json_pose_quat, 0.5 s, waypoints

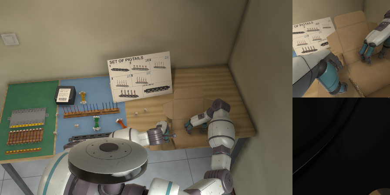R 758 -263 833, -1 0 -100, -29 96 0, 48, tips 21 24 153, 30 92 154, 6 93 154. L 662 -101 853, 15 -30 -94, -94 -35 -4, 52, tips 22 -22 153, 30 -94 155, 6 -94 154. Base. Camera -302 -231 2403, 61 17 -78, 28 -96 1
{"right": {"position": [0.758, -0.263, 0.833], "rotation": [0.004, 0.145, -0.989, -0.002], "gripper": 0.048, "thumb": [0.021, 0.024, 0.153], "index": [0.030, 0.092, 0.154], "middle": [0.006, 0.093, 0.154]}, "left": {"position": [0.662, -0.101, 0.853], "rotation": [0.080, 0.808, -0.564, 0.147], "gripper": 0.052, "thumb": [0.022, -0.022, 0.153], "index": [0.030, -0.094, 0.155], "middle": [0.006, -0.094, 0.154]}, "base": [0.000, 0.000, 0.000]}

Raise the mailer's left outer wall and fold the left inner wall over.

{"right": {"position": [0.739, -0.268, 0.926], "rotation": [-0.003, 0.030, -1.000, -0.005], "gripper": 0.079, "thumb": [0.021, 0.008, 0.153], "index": [0.030, 0.108, 0.155], "middle": [0.006, 0.108, 0.154]}, "left": {"position": [0.622, -0.057, 0.871], "rotation": [0.053, 0.763, -0.578, 0.285], "gripper": 0.089, "thumb": [0.021, -0.002, 0.153], "index": [0.030, -0.114, 0.155], "middle": [0.006, -0.114, 0.154]}}
